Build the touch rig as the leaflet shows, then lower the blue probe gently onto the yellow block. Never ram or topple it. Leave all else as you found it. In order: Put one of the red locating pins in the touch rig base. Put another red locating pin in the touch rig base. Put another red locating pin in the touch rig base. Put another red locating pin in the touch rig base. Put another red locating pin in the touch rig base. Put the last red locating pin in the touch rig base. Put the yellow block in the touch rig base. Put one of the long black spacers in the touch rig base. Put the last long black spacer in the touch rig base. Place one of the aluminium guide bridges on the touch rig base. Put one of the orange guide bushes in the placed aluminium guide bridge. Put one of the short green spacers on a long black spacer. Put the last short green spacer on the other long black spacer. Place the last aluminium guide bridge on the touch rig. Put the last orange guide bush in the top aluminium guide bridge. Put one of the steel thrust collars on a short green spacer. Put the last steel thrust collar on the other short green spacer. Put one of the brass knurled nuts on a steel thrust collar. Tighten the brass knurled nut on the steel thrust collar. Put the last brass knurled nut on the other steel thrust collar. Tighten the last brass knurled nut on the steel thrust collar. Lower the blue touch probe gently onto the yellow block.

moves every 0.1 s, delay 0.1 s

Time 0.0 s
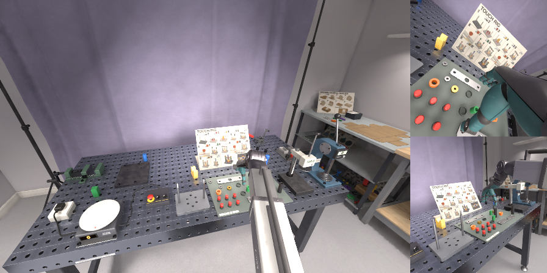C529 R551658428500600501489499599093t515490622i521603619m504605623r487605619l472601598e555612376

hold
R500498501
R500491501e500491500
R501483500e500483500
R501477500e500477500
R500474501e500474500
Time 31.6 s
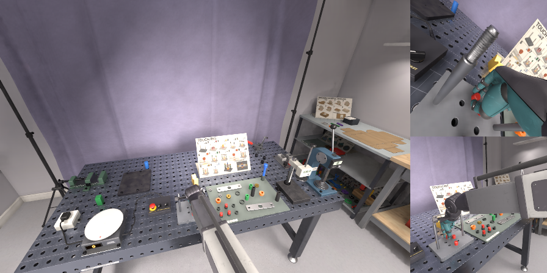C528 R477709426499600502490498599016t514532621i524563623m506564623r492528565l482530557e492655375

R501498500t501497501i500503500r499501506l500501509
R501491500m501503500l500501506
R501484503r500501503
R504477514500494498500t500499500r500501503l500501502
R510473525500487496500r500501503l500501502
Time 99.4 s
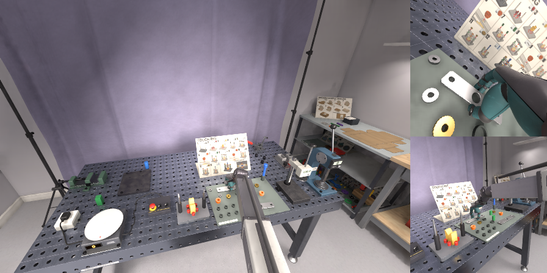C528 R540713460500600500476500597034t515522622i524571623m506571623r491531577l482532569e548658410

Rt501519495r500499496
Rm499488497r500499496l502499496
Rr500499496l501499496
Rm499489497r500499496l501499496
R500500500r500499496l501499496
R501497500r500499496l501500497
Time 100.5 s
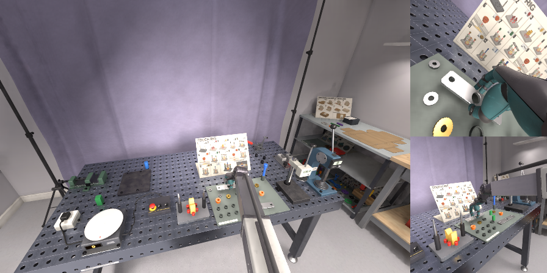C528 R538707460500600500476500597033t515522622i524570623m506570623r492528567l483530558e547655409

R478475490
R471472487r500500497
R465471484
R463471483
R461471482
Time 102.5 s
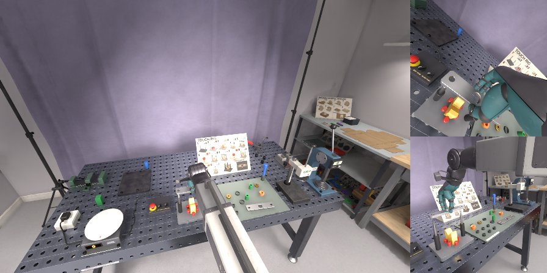C528 R479670417500600500476500597033t515522622i524570623m506570623r492529565l483531557e498622367

hold
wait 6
R501502501
R500504501499500499500
R499504501498500498500
R499503501
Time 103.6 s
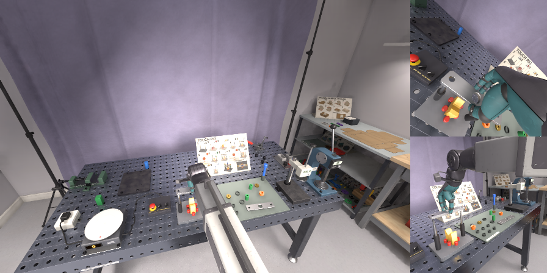C528 R479671417501600499476502597033t516522622i524570623m506570623r492529565l483531557e497623368

R500504501
R501505501
R501509501
R501512500
R501513500
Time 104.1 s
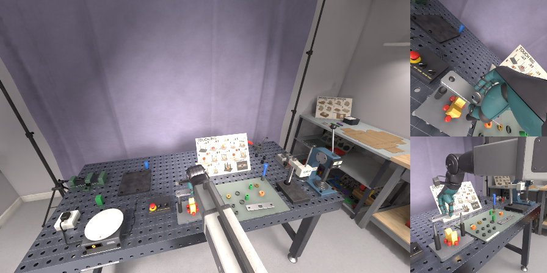C528 R479675417502600498476502597033t516522622i524570623m506570623r492529565l483531557e496625369

R501512500
R501510501
R501508501
R502504501
hold
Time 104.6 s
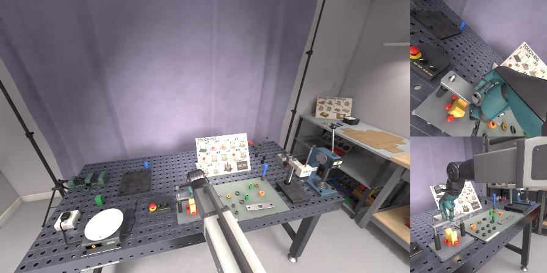C528 R479681417502600498476502597033t516522622i524570623m506570623r492529565l483531557e496630369

R501499500
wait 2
R501507501
R501515501
R501518500
R501518500
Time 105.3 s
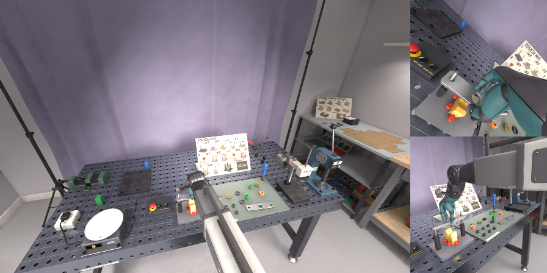C528 R479685417502600498476502597033t516522622i524570623m506570623r492529565l483531557e497633369

R501516500
R501513500
R501507500
hold
Rt500519494
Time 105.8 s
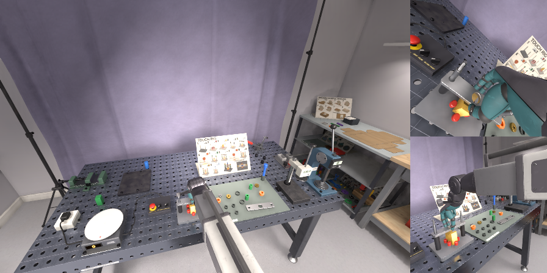C528 R479692417502600498476502597033t516523622i524571623m506570623r492529565l483531557e497640368

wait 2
Rt500510498i499495500m500494499r500500499
R501500501t501500500i500499500m500499500r500500501
Rt500499500i500501500m500501500r499500500
Rr500500499
Rt500500499i500501500m500501500r500500499
Rt500499500i500501500m500501500
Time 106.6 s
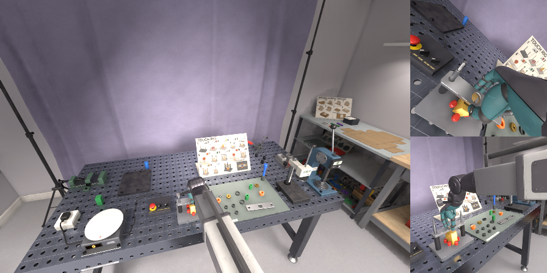C528 R479692417502600498476502597037t515520622i524572623m506572623r492529565l483531557e496640369

Rt500495500i500505500m500505500r500500501l500500501
Rt500494500i500507500m500508499r500500504l500500502
R501499501t500496500r500499505l499500509
R501497501i500503500m500503500r499502508l499500506
R501492502l499501509
R503487506r499502505l500501505
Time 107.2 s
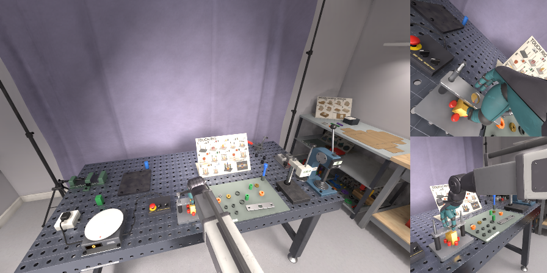C528 R479691417502600498476502597049t515515622i524579623m506580623r492529572l482531564e497639369

R508485521r500502504l500501506
R513488536l500501502
R519494545500499500500l500501502
R525500546500498500500l500501502
R533513534501497501500
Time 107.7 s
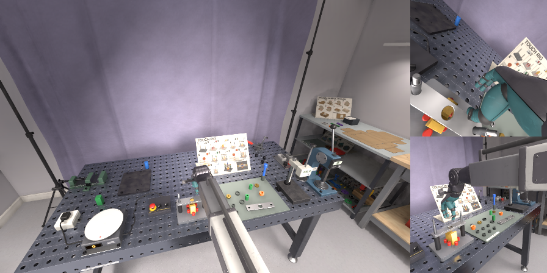C528 R485686433502600498475503597049t515515622i524579623m506579623r492532578l482532569e500634382

R541524519502497501500
R545529503501497501500
R544529491501496501500
R542526484501496501500
R538521483501497500500
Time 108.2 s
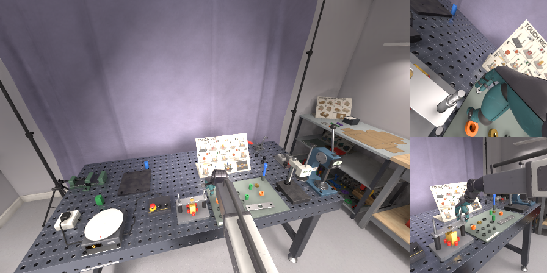C528 R509700437500600500468500595049t515515622i524579623m506579623r492532578l482533570e524647387

R530515487500498500500
R520509491
R510505495500499500500
hold
R501500501
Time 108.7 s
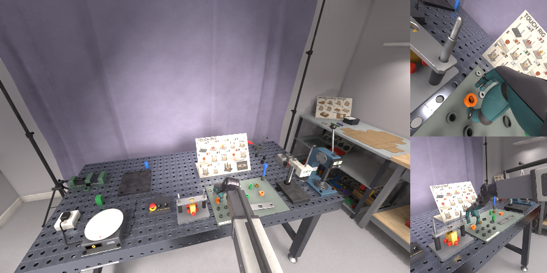C528 R519705432500600500466500594049t515515622i524579623m506579623r492532578l482533570e533651383

hold
hold
hold
R501506500t500503500i500496500m500496500
R501512500t500504500i500495500m500494500
R500513500i500495500
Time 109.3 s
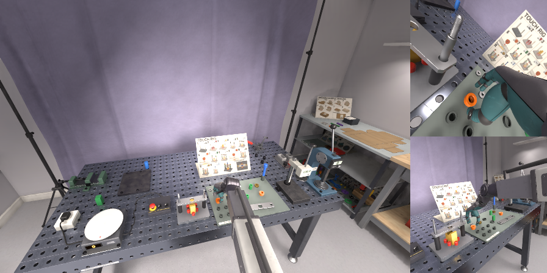C528 R519706432500600500466500594048t515516622i524579623m506579623r492532578l482533570e533652383

R500511500t500503500i500495500m500494500
R500506501i500495500m500494500
R501502501i500495500m500494500
Rt499504500i500495500m500494500
Ri500495500m500494500
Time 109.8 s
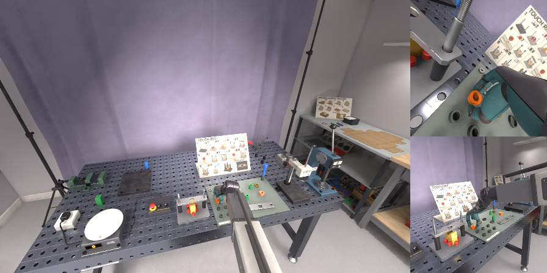C528 R519710432500600500466500594035t516520622i524570623m506569623r492532578l482533570e533656383

Rt500505500i500495500m500494500
Rt500505500i500495500m500494500
Rt501500500m500499499
Rt501507498i499497499m500496498r500499499l501500500
Rt501515496i499494498m500493496r500499496l501499497
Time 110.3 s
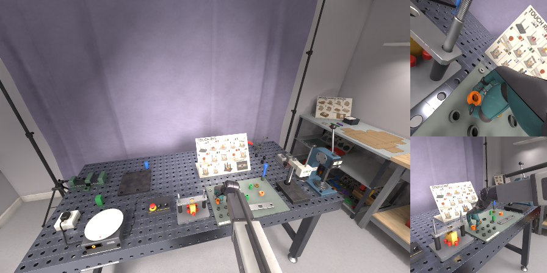C528 R519710432500600500466500594027t515522622i524565623m506563624r492532578l482533570e533656383

Rt501521494i498492498m500490496l502499496
Rt501519495r500499496
Ri499491498r500499496l502500496
Rm499490496r500499496l501499496
Rr500499496l501499496
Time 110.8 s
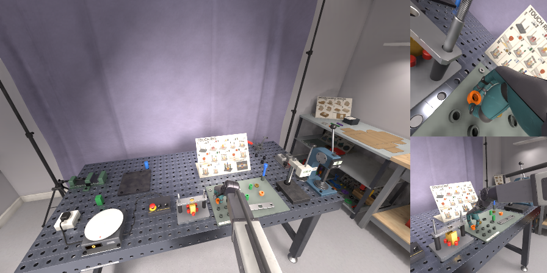C528 R519710432500600500466500594025t515524622i524565623m507563623r492530574l483531566e533656383

Rr500499496l501499496
R500496500r500499496l501500496
R500493501
R498490502r500499496l500500498
R495488503
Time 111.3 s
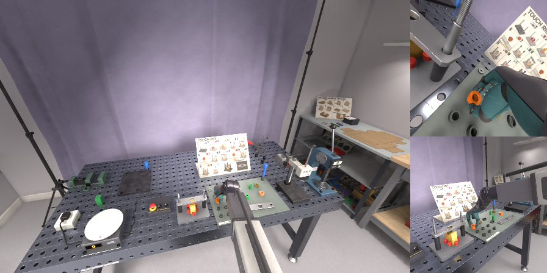C528 R519709432500600500466500594025t515524622i524564623m506563623r492529569l484531559e533655383

R490486505r500500496l500500498
R485484508
R478479510
R472474512r500500497
R467470513
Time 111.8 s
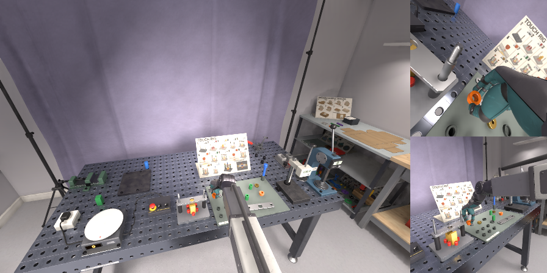C528 R512700435500600500466500594025t515524622i524564623m506563623r492529565l483530556e527647386

R464470511
R460473504
R460478494
R464486479
R470493467
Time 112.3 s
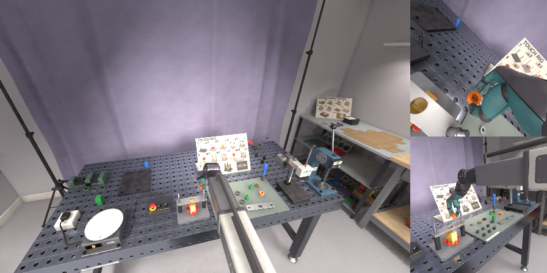C528 R491685438500600500466500594025t515524622i524564623m506563623r492528564l483531556e509635389

R479499462
R486503463
R492504470
R496503481
R498501491
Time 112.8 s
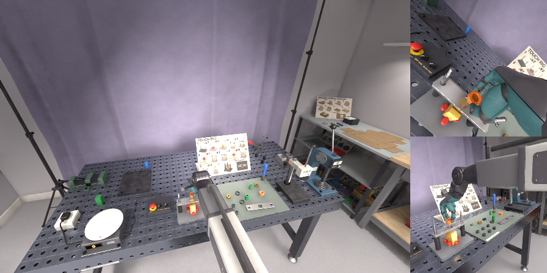C528 R480685418500600501466500594025t515524622i524564623m506563623r492528564l483531556e500634369

R500500498
hold
hold
Rt502519494i498491498m500491497
R501500501500501500500
hold
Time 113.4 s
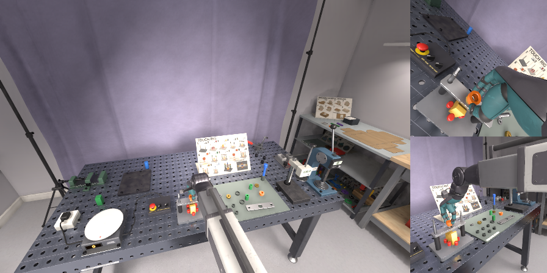C528 R479685417500600500466500594025t515524622i524564623m506563623r492528564l483531556e500634368

hold
R501502501
R502503502
R502504503
R501504502
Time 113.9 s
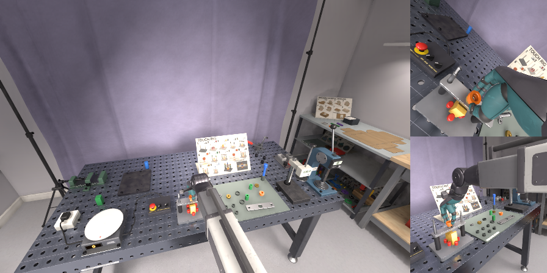C528 R479686417500600500466500594025t515524622i524565623m506563623r492528564l483531556e500635369

R500505501
R501506501
R501508501
R501508500
R501505500
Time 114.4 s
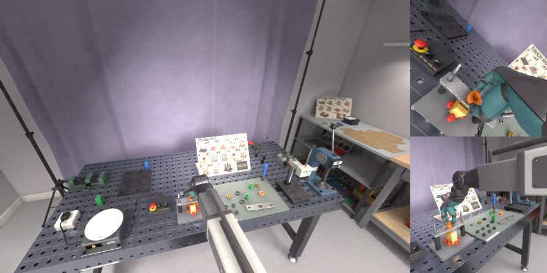C528 R479689418500600500466500594025t515524622i524565623m506563623r492528564l483531556e500638369

hold
hold
R501501501t500509498i499495499m500495498r500500499
R501500501t499500500i500499500m499500500r500501500
Rt500499500i500501500m500501500r499500500
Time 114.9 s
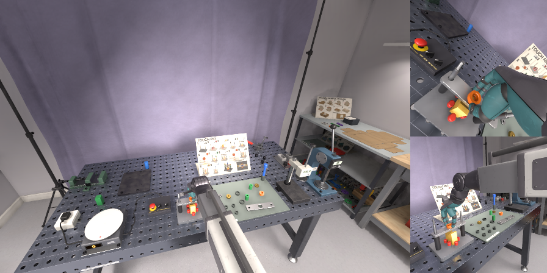C528 R479690418500600500466500594025t515524622i524565623m507563623r492528564l483531556e500638369

Ri500501500m500501500r500500499
Rt500500499i500501500m500501500r500500499
Rt500499500i500501500m500501500
Rt500495500i500505500m500505500r500500501l500500501
Rt500494500i500508499m500510499r499501507l500500505
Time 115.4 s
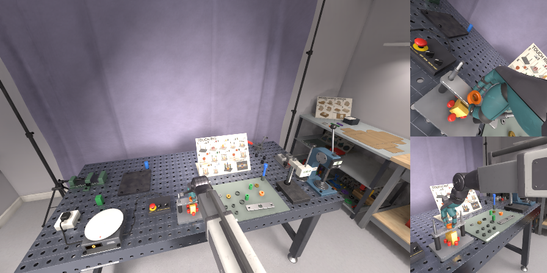C528 R479690418500600500466500594030t515522622i524567623m506566624r493529564l483531556e500638369

Rt500496500i500507500r499501506l500499507
R501497501t500499500l499501507
R501491501t500502500r500501503l500501505
R503484501r500501503
R511475501t500502500r500501503l501500505
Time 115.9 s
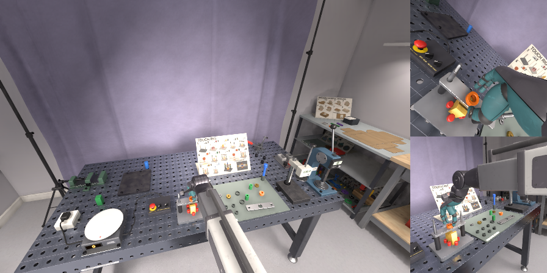C528 R480686418500600500466500594042t515519622i524575623m506575623r492530572l482531564e501635369

R521469503r500501503l500500505
R531469506r499501503
R540473509r499501503
R546484511l500501502
R549497513r500500501
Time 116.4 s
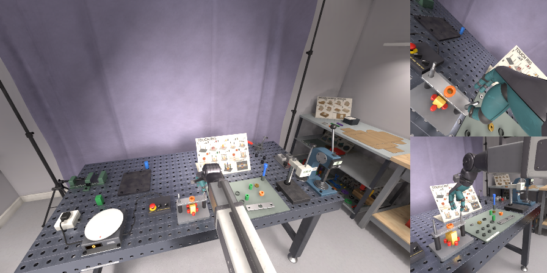C528 R495672420500600500466500594041t515520622i524575623m506575623r491532577l482531569e511624371

R549507514500501500500
R548514514500503500500l500501501
R546519514500503500500
R544522513500503499500
R544524513500504499500
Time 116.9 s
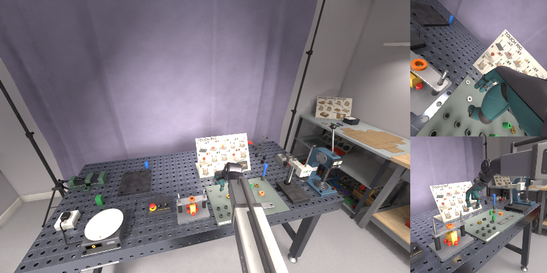C528 R523679428500600500470500595041t515520622i524575623m506575623r491532578l481532570e536630378

R544525512500504500500
R543525512500503500500
R543525512500503499500
R544525511500503499500
R543524510500503500500
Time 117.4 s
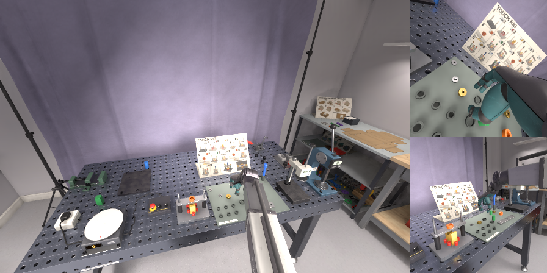C528 R545692434500600500476500597041t515520622i524575623m506575623r491532578l481532570e551639383

R541521509500503500500
R537517508
R529512505500501499500
R519507503
R509503502
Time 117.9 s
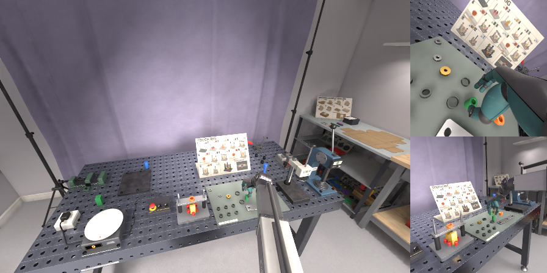C528 R564701438499600500479500598041t515520622i524575623m506575623r491532578l481532570e567648387

hold
hold
hold
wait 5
R499507500t500502500i500496500m500498500
R499514500t500504500i500493500m500495500
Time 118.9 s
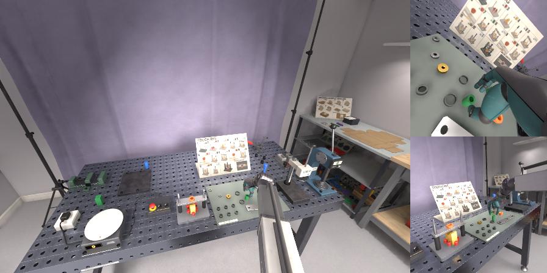C528 R566702438500600500479500598041t515520622i524575623m506575623r491532578l481532570e569649388

R499515500t500504500i500493500
R500513500t500504500i499493500m500496500
R500507500t500504500i499493499m500496500
Ri500493499m500496500
Rt500504500i500494499m500496500
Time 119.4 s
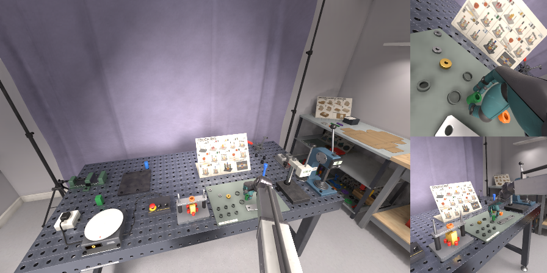C528 R565708438500600500479500598028t515524622i524565623m506569623r491532578l481532570e569654388

Rt500504500i500497500m500496500
Rt500504500i500498500m500496500
Rt500499500i500503500m500496500
Rm500496500
Rm500495500
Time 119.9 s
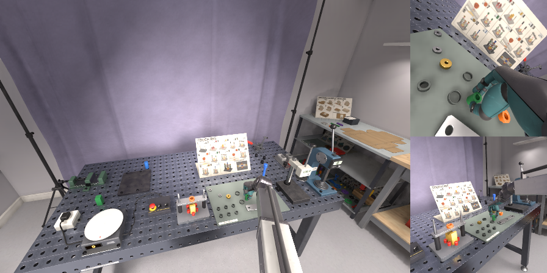C528 R565708438500600500479500598020t515528622i524562623m506563623r491532578l481532570e569654388

Rt500506499i499496499m500499499
Rt501513497i499493498m500497498r500499496l501500497
Rt501511498i499494499m500498499l502499496
Rm500496498r500499496
Rt501510497i499494499m500494498r500499496l502500496
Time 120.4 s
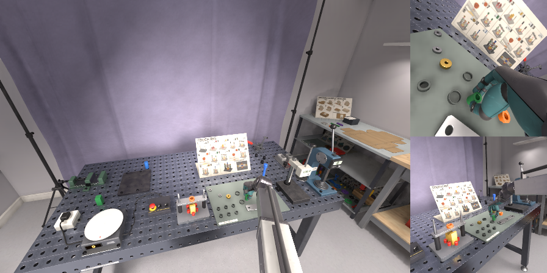C528 R565708438500600500479500598018t515529622i523561622m506562623r491531576l482532568e569654388

Rt501512496i499493498m500493497r500499496l502500496
Rr500499496
R500497501r500499496l501499496
R500492501r500499496l500499496
R497489499
